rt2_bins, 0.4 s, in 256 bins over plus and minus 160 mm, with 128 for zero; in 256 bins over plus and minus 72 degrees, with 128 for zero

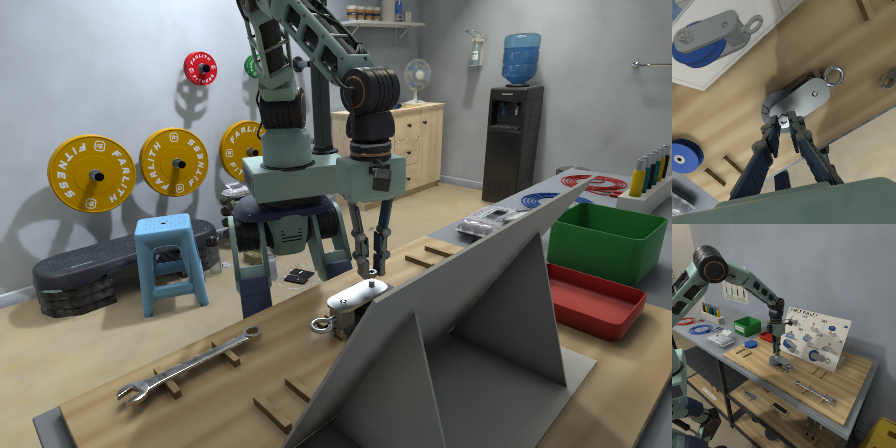R 556 17 103, 0 -1 -100, 5 -100 1, 16. Base. Camera 1168 -242 424, -89 29 -35, 32 95 -4

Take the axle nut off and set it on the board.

0 116 140 127 128 128 119 255 128 128 128
